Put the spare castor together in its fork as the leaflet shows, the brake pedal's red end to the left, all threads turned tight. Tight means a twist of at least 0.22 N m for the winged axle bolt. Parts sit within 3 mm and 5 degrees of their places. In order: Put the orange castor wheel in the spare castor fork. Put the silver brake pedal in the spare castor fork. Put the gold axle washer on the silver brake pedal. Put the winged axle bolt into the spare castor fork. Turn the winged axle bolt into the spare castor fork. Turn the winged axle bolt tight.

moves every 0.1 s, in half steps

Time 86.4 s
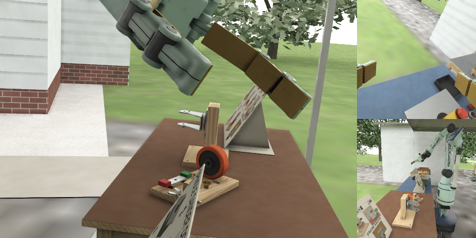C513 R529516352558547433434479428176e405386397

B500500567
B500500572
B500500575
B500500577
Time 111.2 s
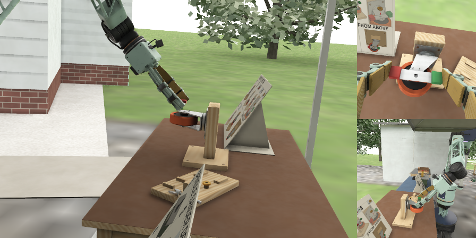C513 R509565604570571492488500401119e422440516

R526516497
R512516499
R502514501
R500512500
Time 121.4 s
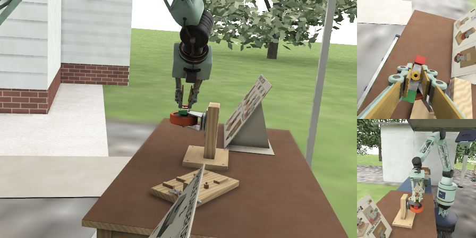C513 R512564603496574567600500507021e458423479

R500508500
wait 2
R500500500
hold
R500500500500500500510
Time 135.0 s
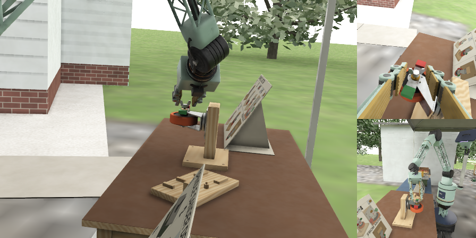C513 R513561599487556581599501516048e467426474

R504490495471500495500
R502492496478500496500
R504496497485500495500
R501496498490502497500
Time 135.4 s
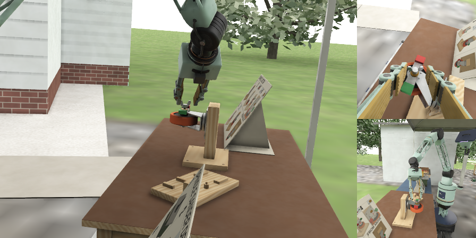C513 R514560598488569571599500516048e462423474

hold
R500502500498500499500
R500502500
R500500500500500500460
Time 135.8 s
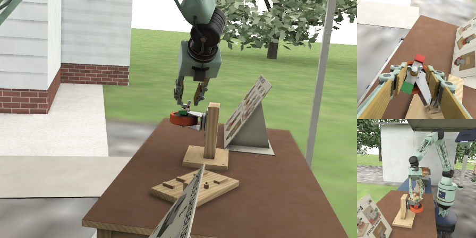C513 R514559598489571569599500515048e461422474

R500500500500500500460
R500500500500500500460
R498500499500500500463
hold
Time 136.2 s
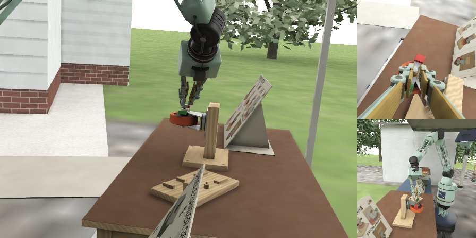C513 R514559598489571569599500515008e461422474

hold
R499500502
R491500500
R480502499
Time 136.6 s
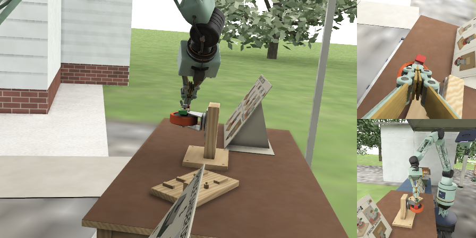C513 R513559598489571569599500515000e461422474

R471500506
R469500514
R474500523
R483500532
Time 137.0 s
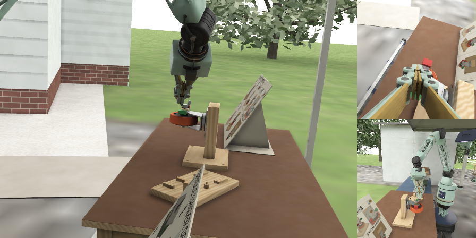C513 R507559600490571570599500515000e457421475

R495502538
R511504536
R524504529
R534500521
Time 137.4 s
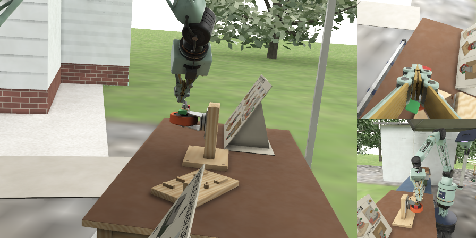C513 R508560608489572569599501516000e459424480

R541498506
R542500496
R535502482
R524500469
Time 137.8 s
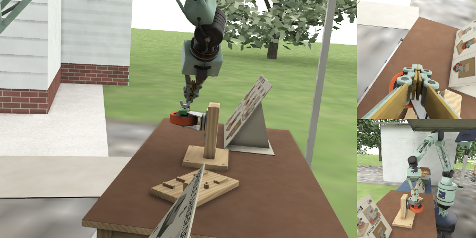C513 R516560608489572569599501516000e463427480

R510500465
R498502462
R484504464
R470502475
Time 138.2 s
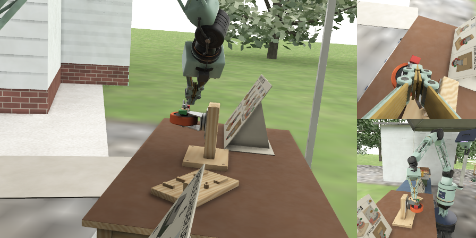C513 R516560599489571570599500515000e463424475

R461500488
R461500499
R463502513
R471504524
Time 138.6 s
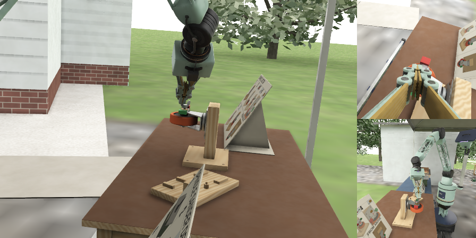C513 R508560599490571570599500515000e458421475

R481502531
R495502538
R511504536
R525504532
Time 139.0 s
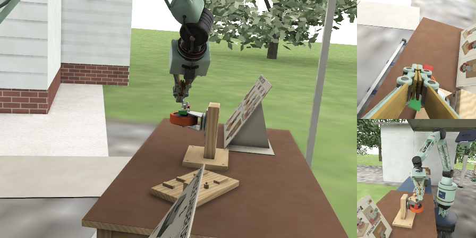C513 R507560606489572569599500515000e458423479

R534500521
R539498507
R540500495
R536500484
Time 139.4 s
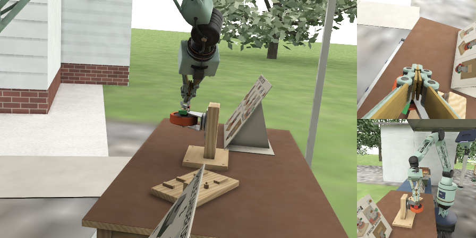C513 R513560608488572569599501516000e462427480

R525500472
R514500467
R508502475
hold
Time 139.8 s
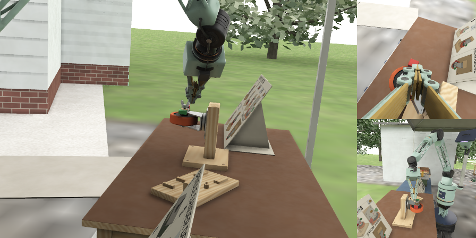C513 R517559603489571570599500516000e464426477

hold
hold
hold
hold
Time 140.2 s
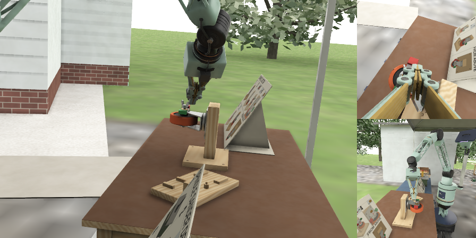C513 R518560602489571570599500515000e464426477

hold
R499500502
hold
hold
hold
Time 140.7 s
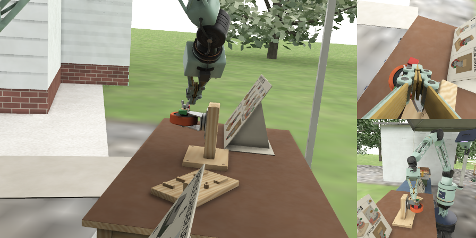C513 R518560603489571569599500515000e464426477

R492500485
R480500473
R470500475
R464500487
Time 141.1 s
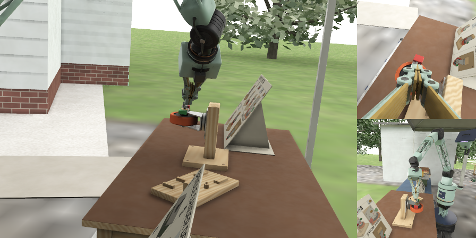C513 R514560598490571570599499515000e462423475

R461500499
R462502510
R471504524
R478502532
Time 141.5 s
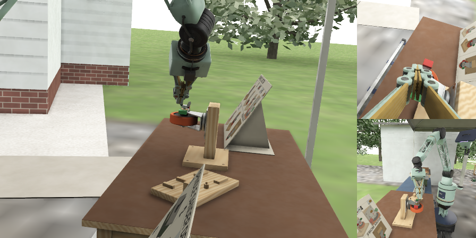C513 R507560600490571570599500515000e458421475

R495502538
R509504537
R525504532
R534500521
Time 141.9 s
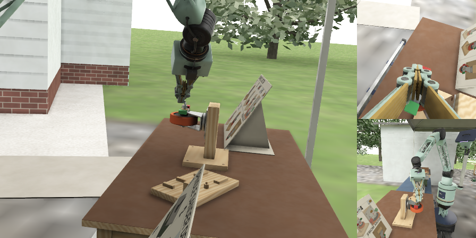C513 R509560608489572569599501516000e459425480

R539498507
R539500497
R537502482
R527500471
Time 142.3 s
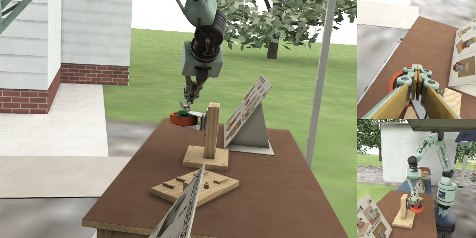C513 R516560607489572569599500516000e463427480

R510500465
R498502463
R486504464
R476506466
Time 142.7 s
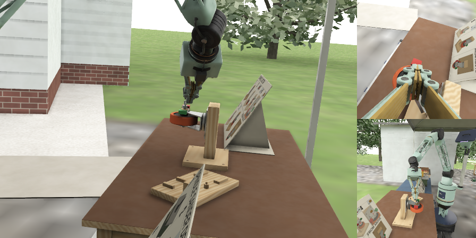C513 R515559602490570571599500514000e462424476

R467508471
R457510475
R451510483
R447512495
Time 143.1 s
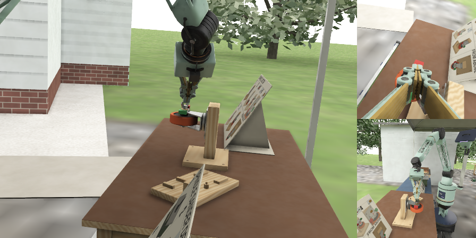C513 R512559602494569573599496511000e459421475

R450512507
R458512518
R474514525
R487516532
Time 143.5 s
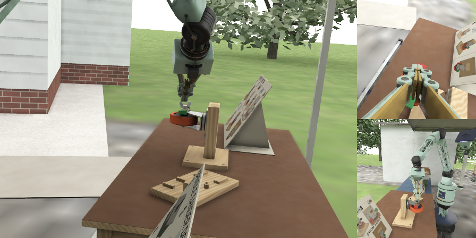C513 R509559606491571569599498515000e458422477

R508518526
R535502510
R538496494
R534500485
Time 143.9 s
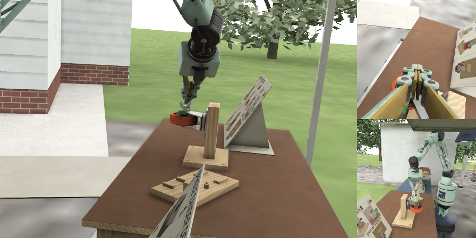C513 R515561608489572569599500516000e462427481

R524500474
R512498466
R498502463
R487504463
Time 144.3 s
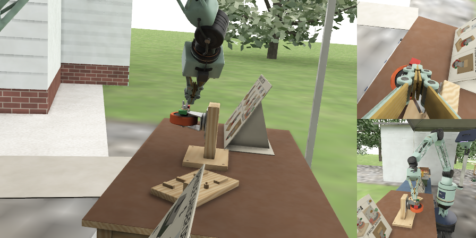C513 R516560601489571569599500515000e463425477

R475506468
R466502484
R460500501
R460502510
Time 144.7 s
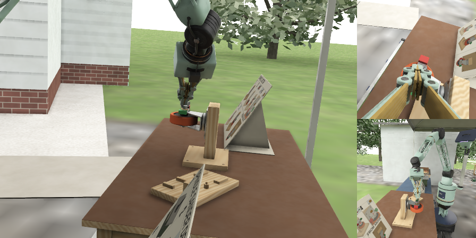C513 R510560598490571570599500515000e460422474

R467504522
R478502532
R493502537
R507504537
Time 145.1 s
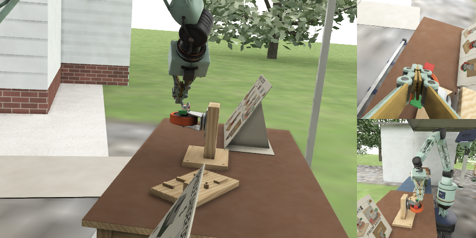C513 R506560605489571569599500515000e457422478

R523504531
R533500523
R538498509
R540500499
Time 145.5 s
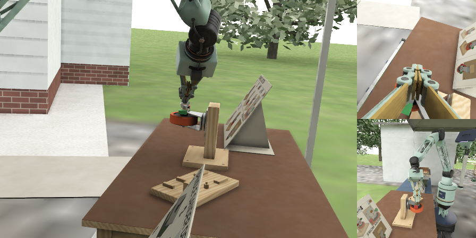C513 R511561609488572569599501516000e461426481

R536502484
R529500476
R516500481
hold
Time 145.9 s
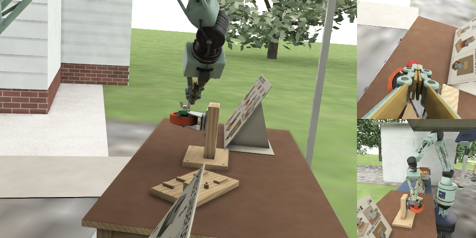C513 R517561605489571569599500516000e464427479

hold
R500502482
R498502468
R491496463
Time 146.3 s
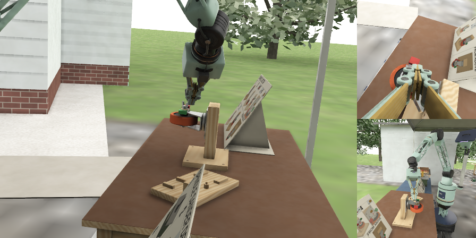C513 R517561601489571570599500515000e464425477

R485488475500498500540
R486478489499494497500
R495476497498488495500
R499482502499478493500
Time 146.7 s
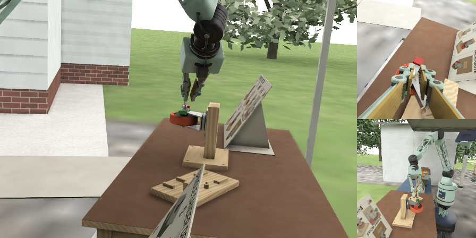C513 R515556599487571569598497521021e462422474

R498490504500472491500
R498494504501468489500
R499492502502466487500
R501494503502466487500
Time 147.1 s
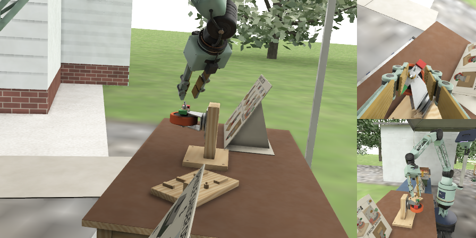C513 R515554599478573565589488544040e465425475

R498494504502466487500
R498496504502466487500
R498494504502466487500
R496494503502466487500
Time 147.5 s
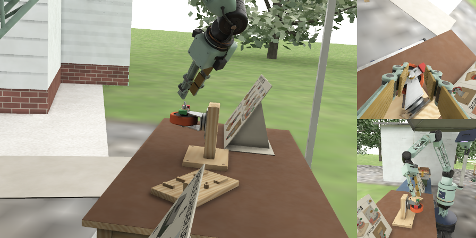C513 R514553600469575558572479566040e468429478

R497496501502466487500
R499498502502468487500
R498496504502468487500
R496496503500466487500
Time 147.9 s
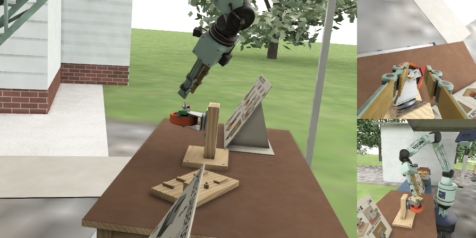C513 R514552600463578550550471581040e471433481

R498498504500466487500
R498498504502466487500
R498498504502466487500
R496498503502466487500
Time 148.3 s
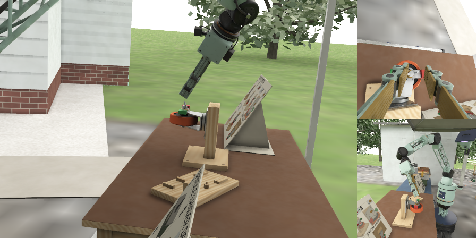C513 R514551601460582542527467590040e472437486

R496498503500468487500
R498500504501468485500
R498500504502466486500
R498502504502466487500
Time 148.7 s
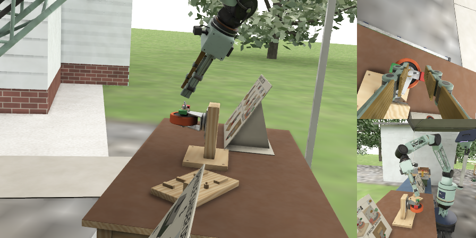C513 R513551601460586531496464593040e472441490

R498500504500466487500
R498500504500466487500
R499502502500468487500
R499504502500468487500
